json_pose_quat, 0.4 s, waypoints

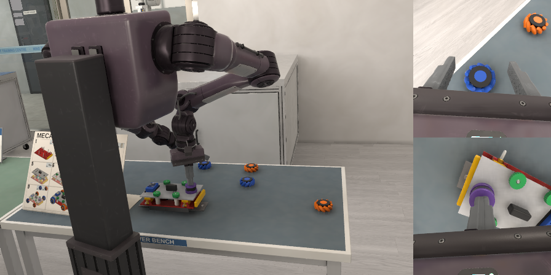R 301 -8 899, 0 0 -100, -69 73 0, 0. L 613 131 865, 63 -52 -58, -64 -77 0, 80. Base. Camera -735 -740 1482, 80 50 -32, 50 -86 -9
{"right": {"position": [0.301, -0.008, 0.899], "rotation": [0.000, 0.369, -0.930, -0.001], "gripper": 0.000}, "left": {"position": [0.613, 0.131, 0.865], "rotation": [0.158, 0.836, -0.299, 0.433], "gripper": 0.080}, "base": [0.000, 0.000, 0.000]}

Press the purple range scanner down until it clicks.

{"right": {"position": [0.301, -0.009, 0.907], "rotation": [0.001, 0.368, -0.930, 0.000]}}
